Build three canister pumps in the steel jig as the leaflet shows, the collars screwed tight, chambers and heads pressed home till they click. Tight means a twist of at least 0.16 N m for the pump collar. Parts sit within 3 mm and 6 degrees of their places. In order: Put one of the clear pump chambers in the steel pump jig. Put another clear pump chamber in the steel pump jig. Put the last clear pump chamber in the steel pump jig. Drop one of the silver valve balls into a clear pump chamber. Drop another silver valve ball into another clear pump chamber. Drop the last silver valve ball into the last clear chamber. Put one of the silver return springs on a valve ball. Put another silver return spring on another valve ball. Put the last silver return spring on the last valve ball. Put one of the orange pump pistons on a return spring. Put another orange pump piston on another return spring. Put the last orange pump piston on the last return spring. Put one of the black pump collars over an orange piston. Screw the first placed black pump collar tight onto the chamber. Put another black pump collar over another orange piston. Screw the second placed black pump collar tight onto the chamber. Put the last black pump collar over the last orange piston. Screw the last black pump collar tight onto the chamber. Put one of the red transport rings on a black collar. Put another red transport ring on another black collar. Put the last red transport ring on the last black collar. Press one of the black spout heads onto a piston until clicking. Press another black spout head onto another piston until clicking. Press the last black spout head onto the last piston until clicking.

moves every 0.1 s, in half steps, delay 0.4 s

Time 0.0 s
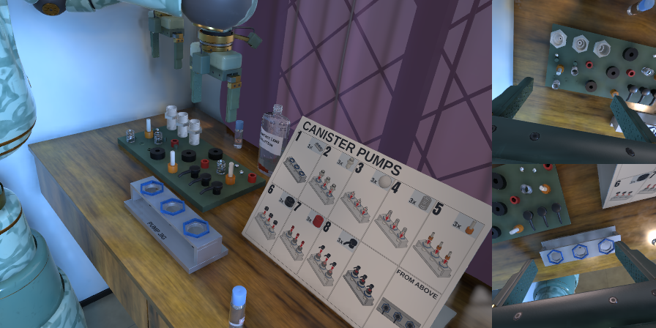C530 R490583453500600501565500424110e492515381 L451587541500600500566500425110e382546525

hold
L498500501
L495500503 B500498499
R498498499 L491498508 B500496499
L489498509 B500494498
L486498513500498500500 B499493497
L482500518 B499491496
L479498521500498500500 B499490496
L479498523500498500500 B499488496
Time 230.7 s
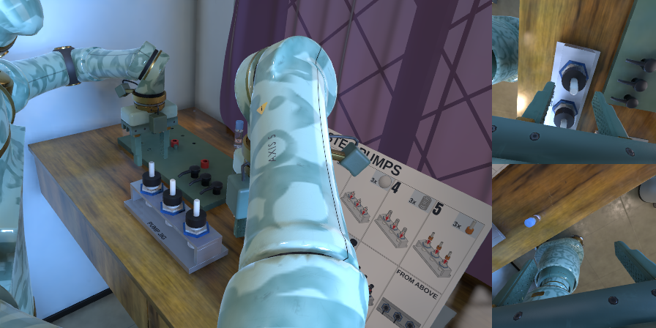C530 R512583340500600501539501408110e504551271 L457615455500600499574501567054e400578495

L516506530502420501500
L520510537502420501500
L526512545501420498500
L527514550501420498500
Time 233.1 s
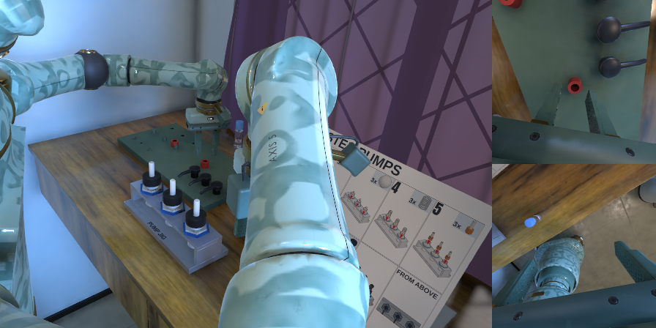C530 R512583341500600501539500408110e504551271 L484639502500600499406499466035e413580492

L496514501
L496526501
L498534501
L498530499
L501516498
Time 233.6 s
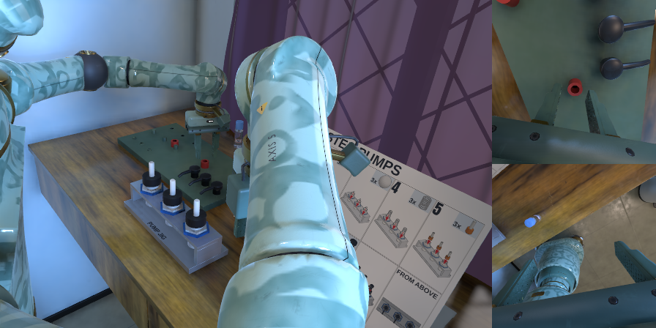C530 R512583341500600501539501408110e504551271 L484640502500600500406500466035e412581492

L499506498
hold
hold
L500498500
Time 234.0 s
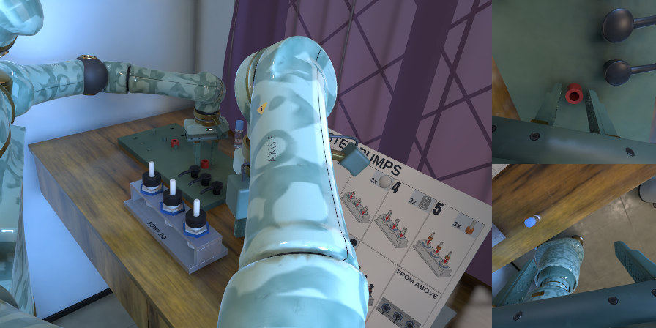C530 R512583341500600501539501408110e504551271 L483646502500600500406500466035e412583492

L500498500500500500465
hold
hold
hold
hold
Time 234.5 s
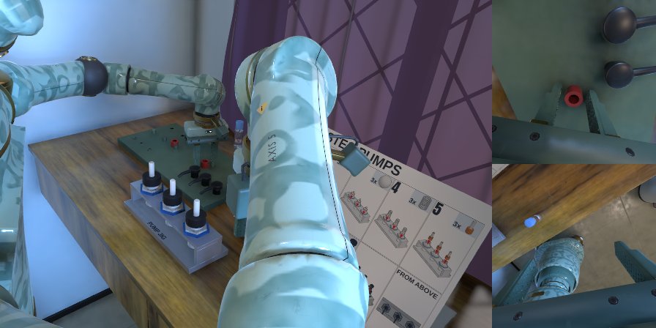C530 R512583341500600501539501408110e504551271 L483646502500600500406500466035e412584492

hold
L498484499
L498468499
L500450500
L499442496e494468505
L501436469500490500500
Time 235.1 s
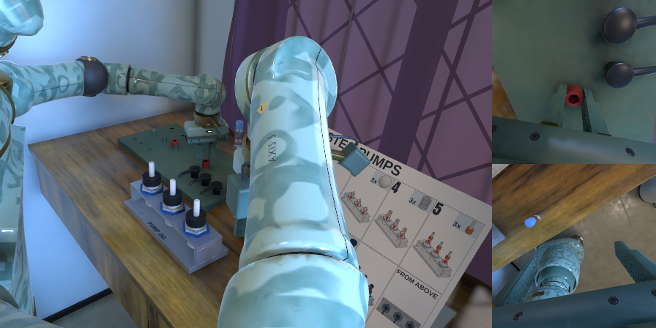C530 R512583341500600501539500408110e504551271 L483646502500600500406500466022e412583492

L502436438500478500500
L502446409499456502500
L503456392498436501500
L505462378498426501500
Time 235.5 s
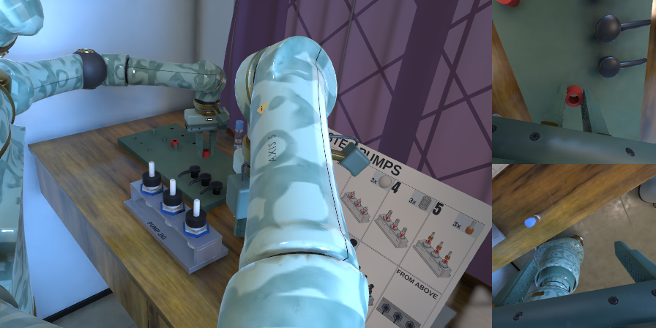C530 R512583341500600501539500408110e504551271 L484634500501600500407501464022e411578493

L505460370498424501500
L505458362499424502500
L505460362498424501500
L505464362498424499500
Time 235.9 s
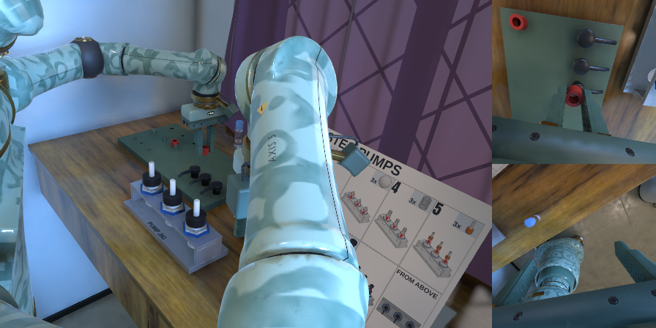C530 R512583341500600501539500408110e504551271 L484625482501600501424501435022e412573493

L505466364498424499500
L503470370498424501500
L503478378498424501500
L503496392498440499500
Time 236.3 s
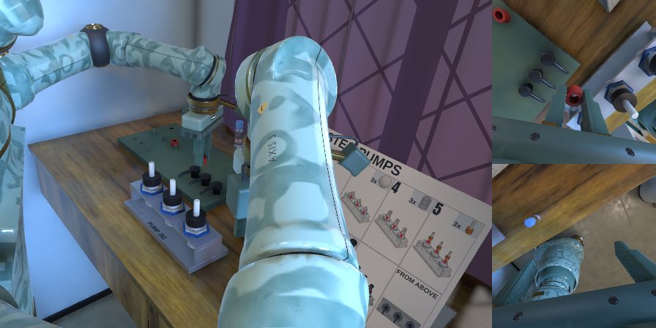C530 R512583341500600501539500408110e504551271 L485617454501600501468501405022e420564490

L503512413498460499500
L501518446498480499500
L502514480
L499508496
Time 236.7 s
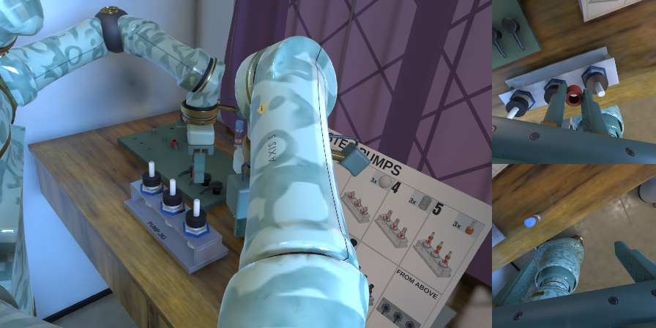C530 R512583340500600501539500408110e504551272 L485612429500600501521501402022e433553481

hold
hold
hold
L500502500
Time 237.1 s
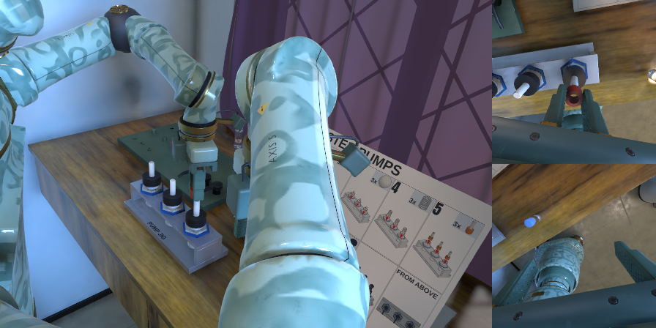C530 R512583341500600501539500408110e504551271 L485615420500600500533500406022e440551475

L502504501
L504508501
L502510501
L498510499
L498510499
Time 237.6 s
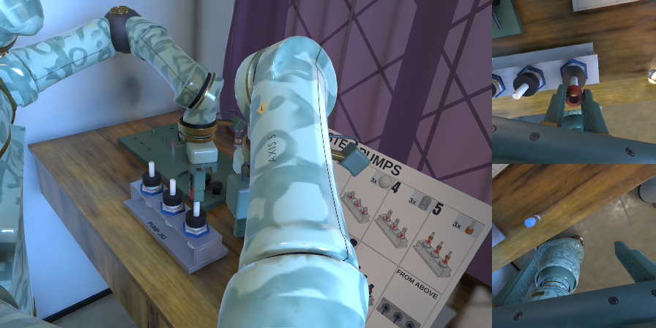C530 R512583341500600501539501408110e504551271 L486616420500600500533500406022e440551475

L498512499
L500512500
L500510500
L500510500
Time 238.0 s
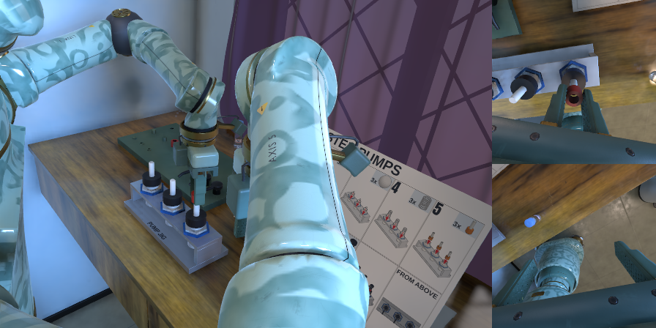C530 R512583341500600501539501408110e504551271 L486618420500600500533500406022e440552475

L498510499
L498510499
L498510499
L498512499
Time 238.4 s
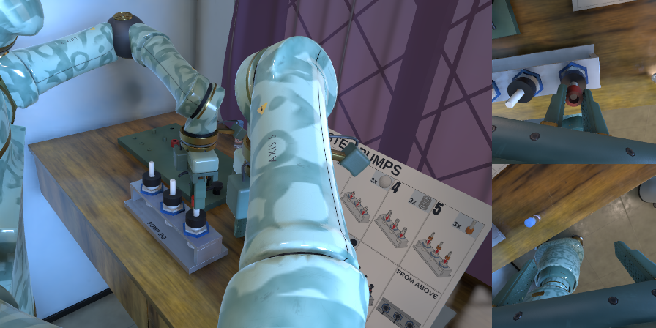C530 R512583341500600501539501408110e504551271 L486621420500600500533500406022e441554475

L500512500
L500510500
L498510499
L498510499500500500511
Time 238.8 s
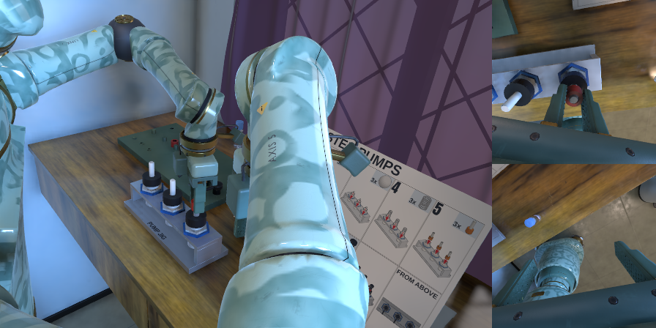C530 R512583341500600501539501408110e504551271 L486623420500600500533500406022e441555475

hold
L500502500
hold
hold
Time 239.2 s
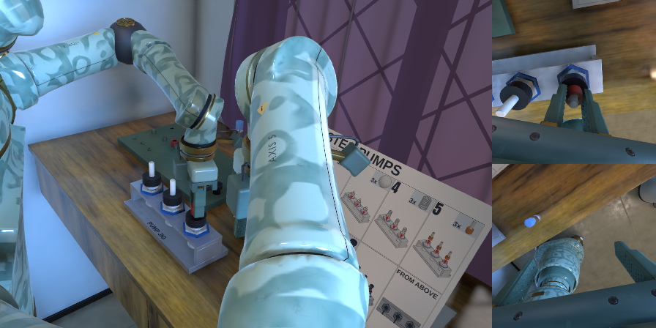C530 R512583341500600501539501408110e504551271 L486625420500600500533500406022e442557475

hold
L498482499
L498464499
L500446500
L502436507500498500500
L510440538499494502500
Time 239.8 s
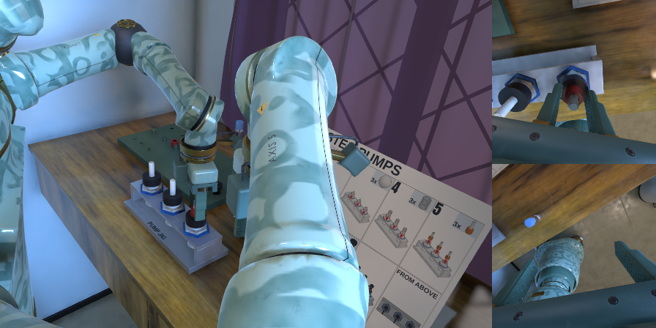C530 R512583341500600501539501408110e504551271 L486626420500600500533500406033e442557475

L520454575499490502500
L530478605500486500500
L536494619500482500503
L540502625502480501500
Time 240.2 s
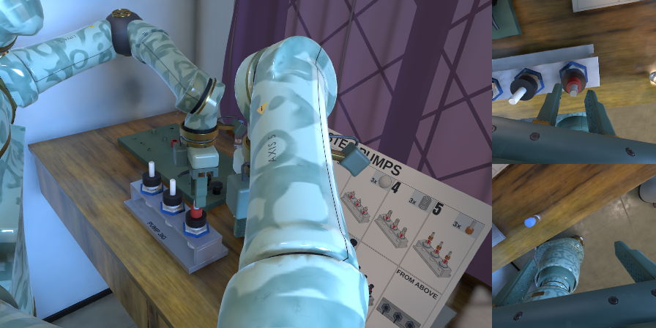C530 R512583340500600501539501408110e504551271 L486616420500600500534500406033e440551475

L545504624502480501500
L549504623502482499500
L554506622501482498500
L559504618502480499500
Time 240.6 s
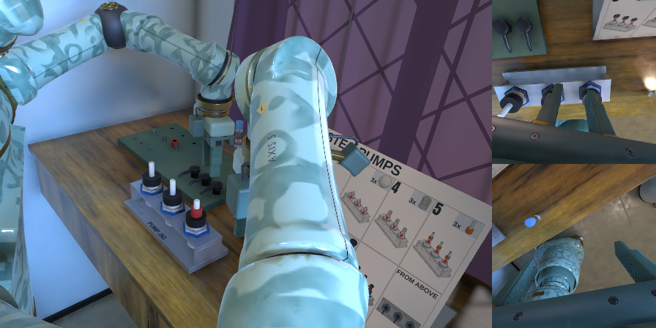C530 R512583341500600501539501408110e504551271 L492610439500600499542499409036e433551480

L563508612502480499500
L560520601502484499500
L549538583502488499500
L530560548
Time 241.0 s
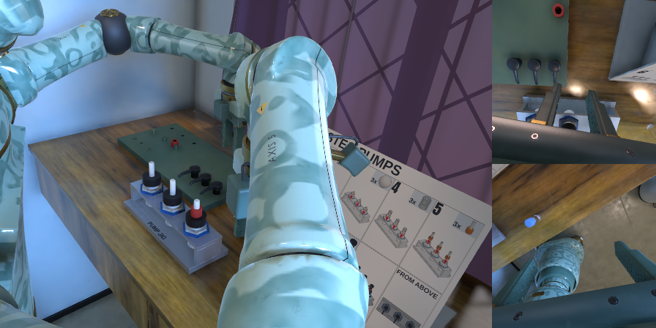C530 R512583341500600501539501408110e504551271 L503611465499600499554499416036e433555482

L511580518
L501590502
L501588498
L501566498
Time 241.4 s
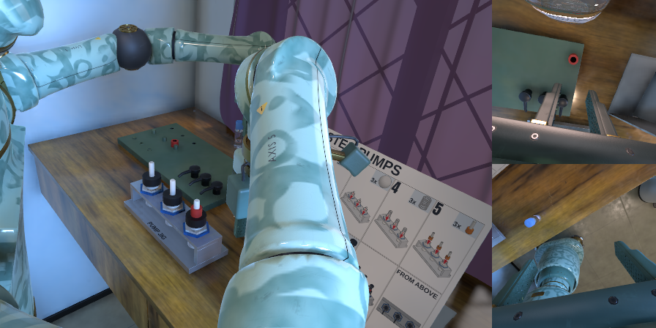C530 R512583341501600501539500408110e504551271 L515615485499600499564500423036e444561474

L501542498
L498518499
hold
L500500500500498500500
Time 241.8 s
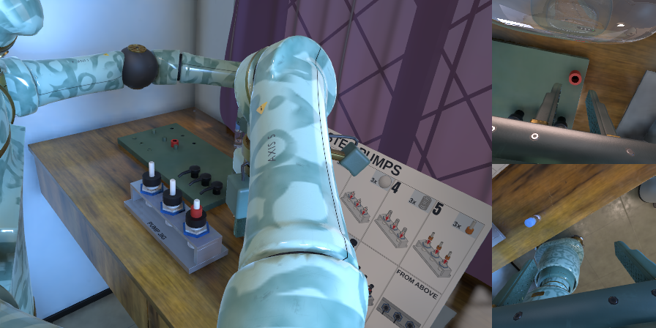C530 R512583341500600501539500408110e504551271 L516635488499600500564500423036e446572472

hold
hold
L498506499
L498514499
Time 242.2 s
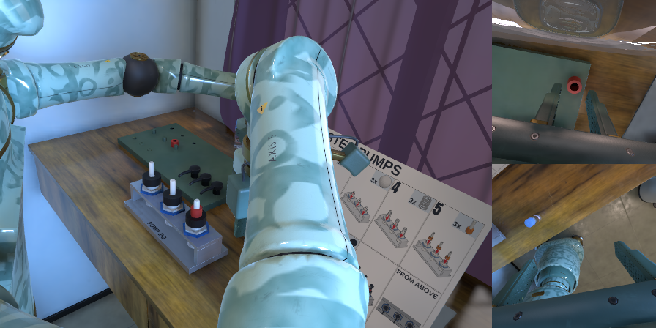C530 R512583341500600501539501408110e504551271 L516638488500600500564500424036e446574472

L500528500
L500534500
L500528500501500498500
L498516499
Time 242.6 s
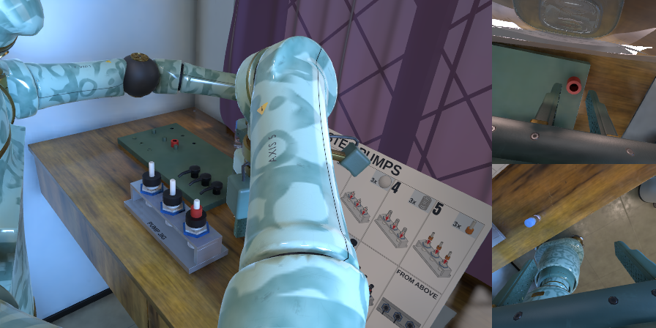C530 R512583341500600501539501408110e504551271 L516639488500600500565500424036e447574472

L498506499
hold
hold
L500498500500500500464
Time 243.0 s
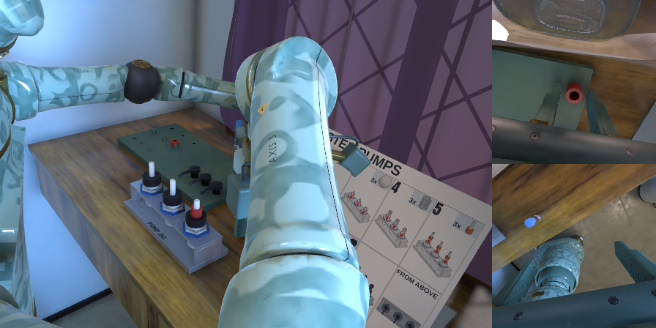C530 R512583341500600501539501408110e504551271 L516645488500600500565500424036e447578471

hold
hold
hold
hold
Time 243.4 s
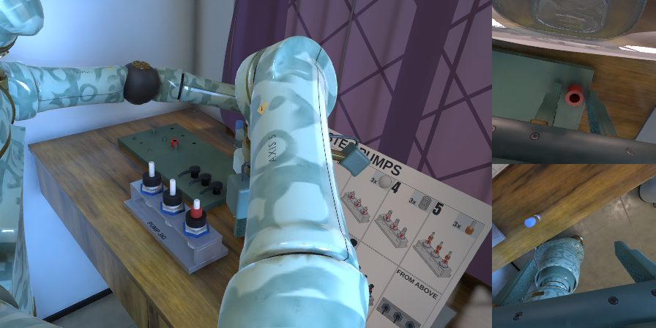C530 R512583341500600501539501408110e504551271 L516646488500600500565500424036e447578471

hold
L499480498
L498460499
L500436500e496460507
L498424499
L498416499
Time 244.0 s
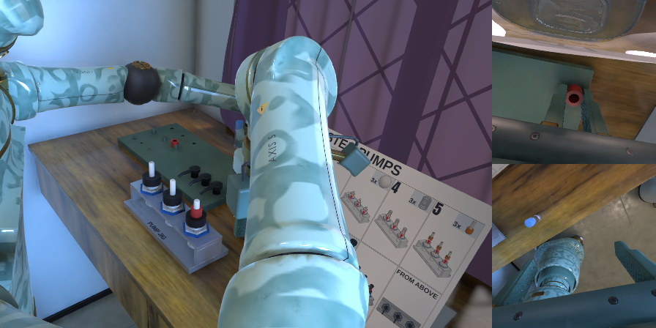C530 R512583341500600501539501408110e504551271 L516646488500600500565500424021e447578471

L498416499
L498416499
L495420494
L477432472500504500500
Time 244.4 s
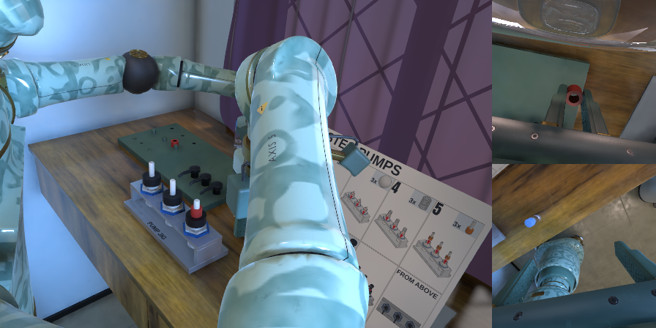C530 R512583341500600501539501408110e504551271 L516633488500600500565500424021e445569473

L455448447500510500500
L432468426499516502500
L424486413498518501500e436472540
L419496407498520501500
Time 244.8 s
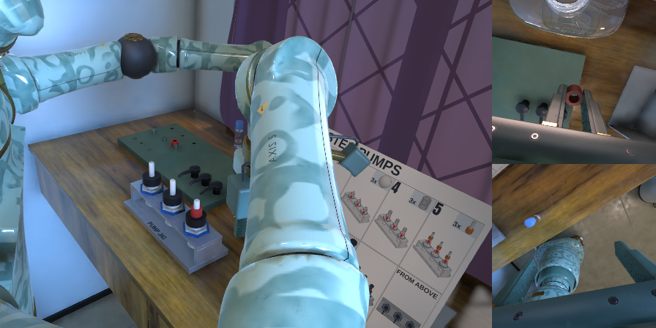C530 R512583341500600501539501408110e504551271 L516618487500600500565500424021e445563473

L418498405497520503500
L418498405499518504500
L419498405499518504500
L418498405498520501500
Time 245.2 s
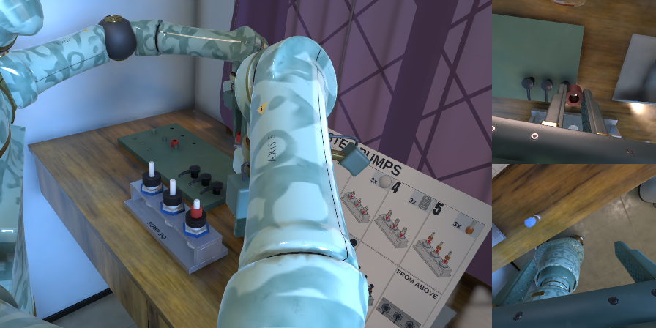C530 R512583341500600501539501408110e504551271 L504610474501600501557500418021e432556482

L419500407498520501500
L427514416498516501500
L441528432498512501500
L464528458
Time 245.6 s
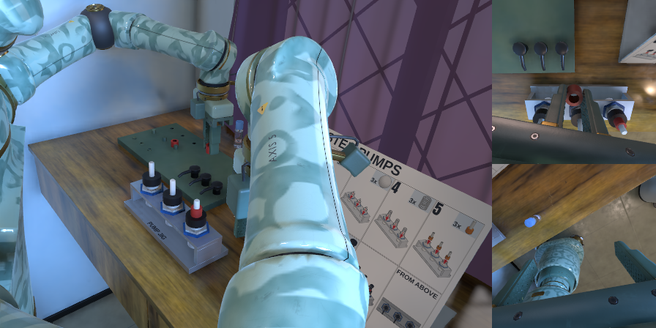C530 R512583341500600501539501408110e504551271 L488610455501600501546501411021e423553487

L486520483
L499510498499500502500
hold
hold
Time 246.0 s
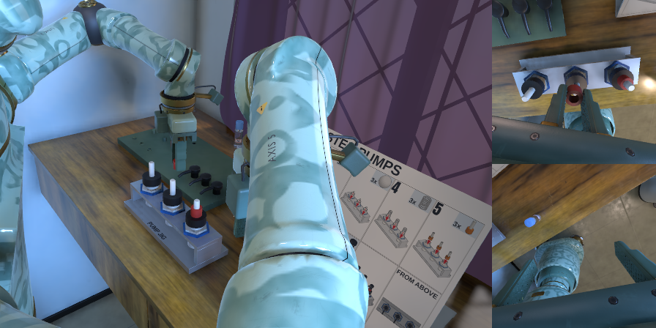C530 R512583340500600501539501408110e504551271 L473612439501600501535500406021e420552488

hold
L498500499
L499504498
L501506498
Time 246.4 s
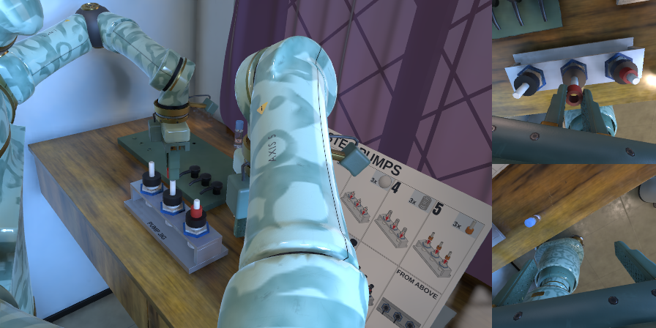C530 R512583341500600501539501408110e504551271 L471615437500600500534500406021e420553488

L500510500
L500510500
L498510499
L498510499
L498512499
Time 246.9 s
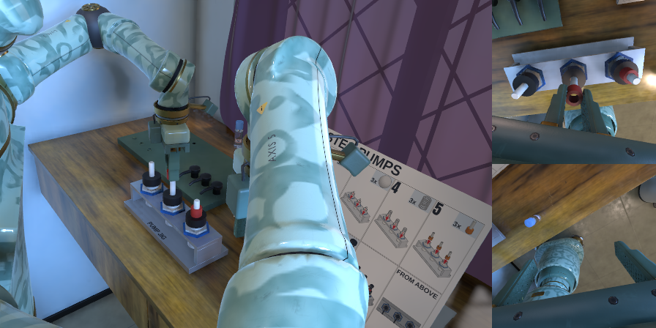C530 R512583341500600501539501408110e504551271 L471616437500600500534500406021e421554488

L498512499
L500512500
L500510500
L498510499
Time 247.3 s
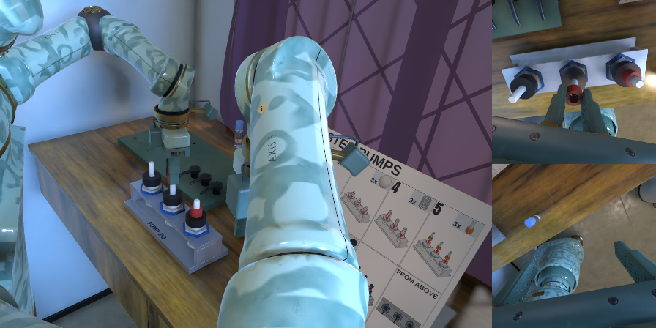C530 R512583341500600501539501408110e504551271 L471618437500600500534500406021e421555488

L498512499
L500512500
L500510500
L498510499
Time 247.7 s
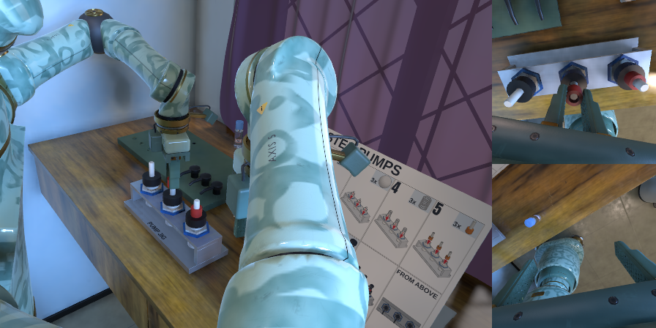C530 R512583341500600501539501408110e504551271 L471621437500600500534500406021e421556488

L498510499
L498510499500500500512
L500506500
hold
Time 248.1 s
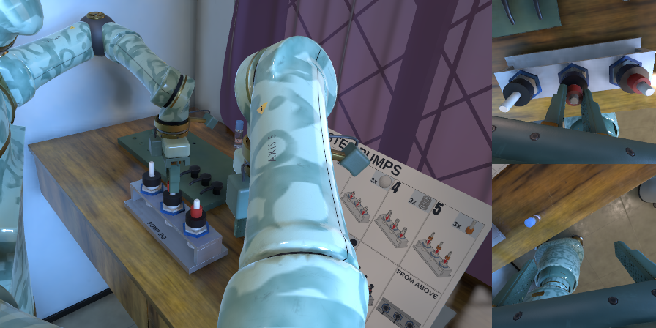C530 R512583341500600501539501408110e504551271 L471624437500600500534500406021e422558488

hold
hold
hold
L498484499
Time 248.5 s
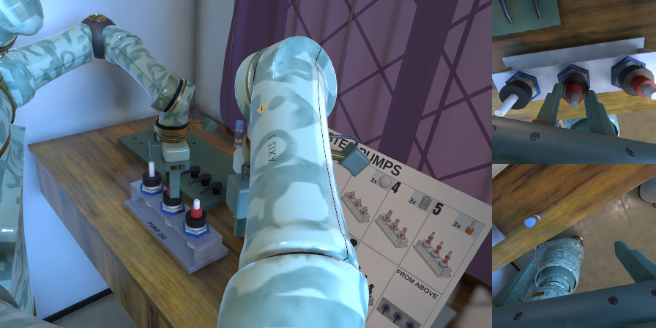C530 R512583341500600501539501408110e504551271 L471626437500600500534500406033e422559488

L498466499
L499448498
L499438504500498500500
L498446537500488500500
L495466574500476500500
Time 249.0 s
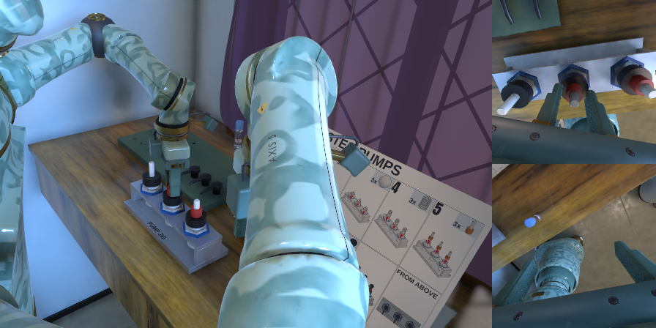C530 R512583341500600501539501408110e504551271 L471622437500600500534500406033e422557488

L492492604500462500500
L492512621500454500503
L490526624500452500500
L489532624500452500500
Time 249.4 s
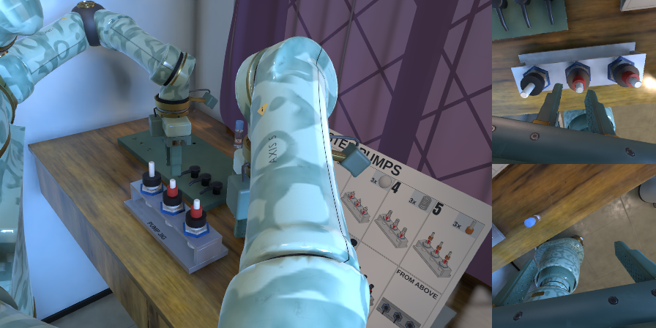C530 R512583340500600501539501408110e504551271 L471613441500600500539500408033e418552489

L486536625502452501500
L482538624502452501500
L480538623502452501500
L476538622502452499500
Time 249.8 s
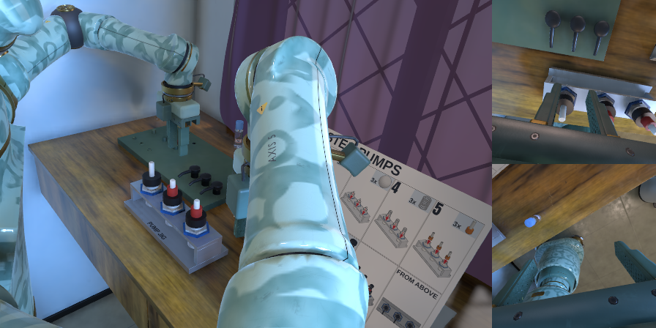C530 R512583341500600501539501408110e504551271 L470615466500600499566499425036e404556493

L475540622502454499500
L473540621502454501500
L471538619502450501500
L471536612502448499500
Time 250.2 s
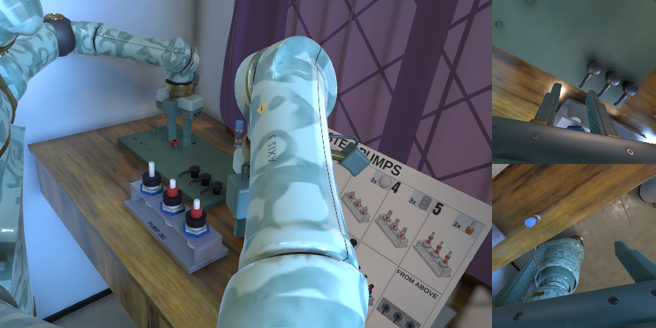C530 R512583341500600501539501408110e504551271 L467623492500600499588500452036e395562495

L475534591502460499500
L480530567502476499500
L490526541502490501500
L495522524
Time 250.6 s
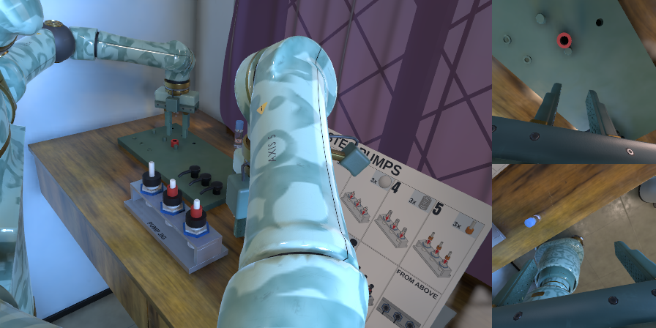C530 R512583341500600501539501408110e504551271 L462631516500600499599500485036e393566496

L497514510
hold
hold
hold
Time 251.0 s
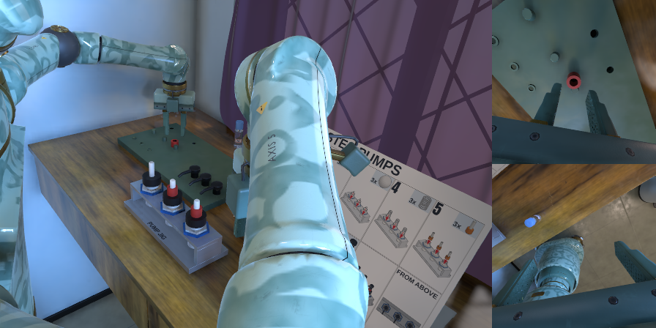C530 R512583341500600501539501408110e504551271 L458637529500600499600500500036e395568496

L501506498
L501516498
L499528498
L498534499e506504500
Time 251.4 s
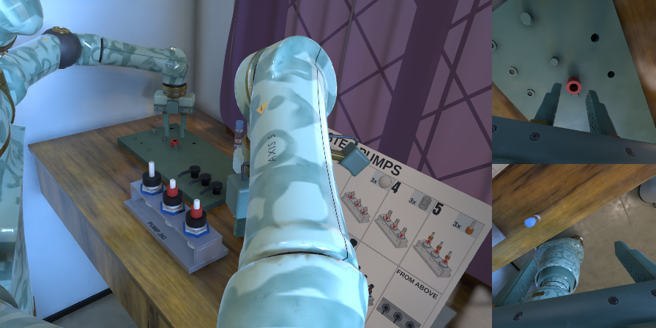C530 R512583341500600501539501408110e504551271 L458639530500600500600500500036e396569496

L498528499
L500516500
hold
hold
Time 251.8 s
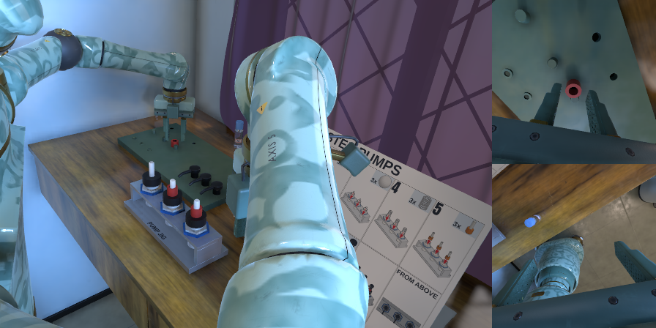C530 R512583341500600501539501408110e504551271 L458643529500600500600500500036e396570496

hold
L500500500500500500464
hold
hold
